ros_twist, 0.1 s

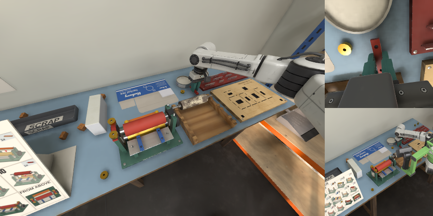R 909 -248 33, 0 0 -100, -5 -100 0, 15. Base. Head -25 50. Camera 512 162 479, 58 -27 -76, -43 -91 0

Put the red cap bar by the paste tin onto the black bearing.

twist: {linear: {x: -0.055, y: 0.092, z: 0.192}, angular: {x: 0.00, y: 0.00, z: 0.00}}
gripper: {position: 0.000}
cmd_vel: {linear: {x: 0.000, y: 0.000}, angular: {z: 0.00}}
head: {pan: 0.00, tilt: 0.00}
